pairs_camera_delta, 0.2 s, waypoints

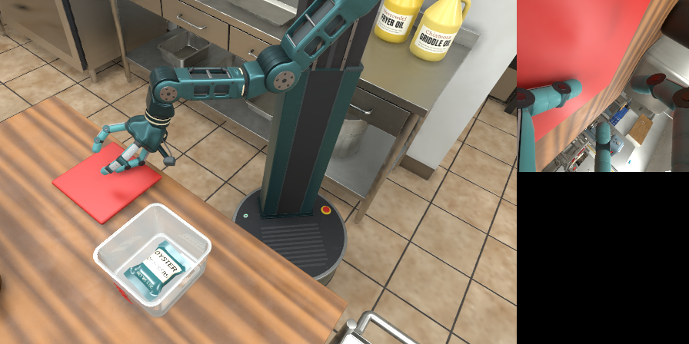R -359 -24 900, -79 61 7, -37 -38 -84, 64, tips 0 -35 151, 37 21 152, -37 21 152. Camera 752, 10 -65 -76

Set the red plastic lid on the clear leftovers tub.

position x=+23 y=-17 z=+26 rotation rx=+0.2 ry=+0.2 rz=-0.2 grip=+13 thumb thumb_x=+0 thumb_y=-19 thumb_z=+3 index index_x=+0 index_y=+0 index_z=+0 middle middle_x=+0 middle_y=+0 middle_z=+0
